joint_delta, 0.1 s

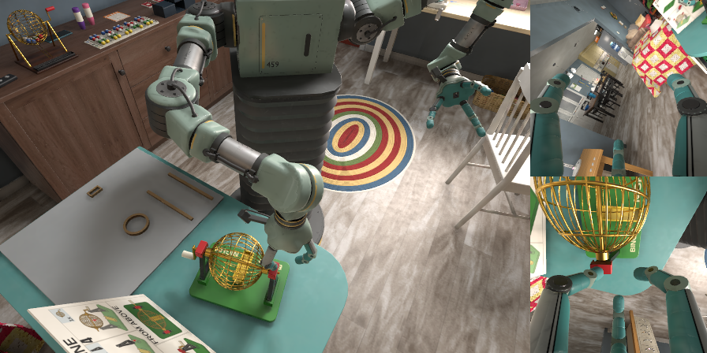R joints 90 14 -98 68 -118 100 75, 593 -76 970, -1 0 -100, -60 80 0, 49, tips 0 -33 147, 28 17 146, -28 16 147. L joints -13 119 -72 135 57 99 19, 321 442 1101, 97 -24 -7, -25 -88 -41, 142, tips 0 82 147, 71 -41 147, -71 -41 147. Torso joints 421. Base. Camera 912 -166 1591, -66 9 -74, 12 99 1

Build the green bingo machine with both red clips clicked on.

R509502499505503507493505t500496500i504502500m496502500 L500500501500501500500500 B500500500
